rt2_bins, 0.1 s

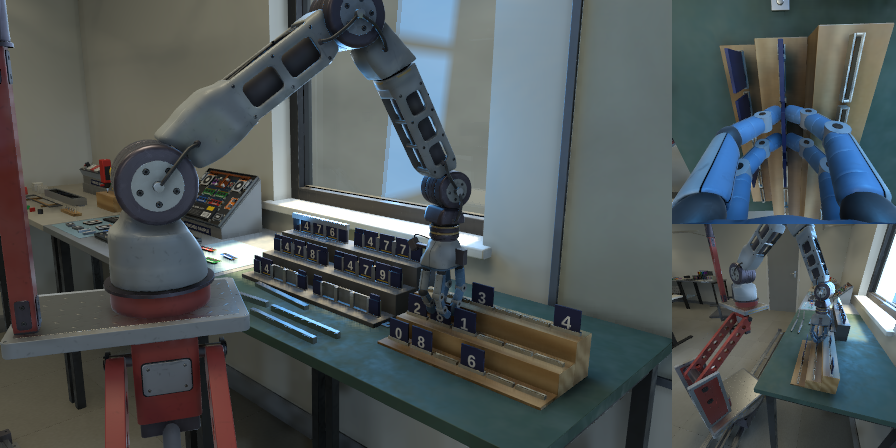R 272 -552 84, 0 -1 -100, 43 -90 1, 0, tips 18 -9 147, 18 8 146, -18 8 146, -18 -8 147. Base. Camera -746 -1 516, 93 -29 -22, -30 -95 0

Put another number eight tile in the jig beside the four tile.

0 128 128 139 128 128 128 255 128 130 128 128 126 127 128 126 127 128 130 127 128 128 128
